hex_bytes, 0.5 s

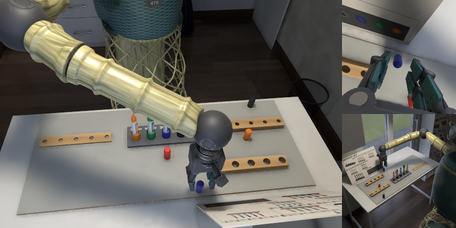R 101 696 358, 0 100 0, -99 0 -11, 43. Camera 781, 2 76 65, 100 -2 0

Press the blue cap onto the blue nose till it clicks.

7C97DD9B98008008009CF
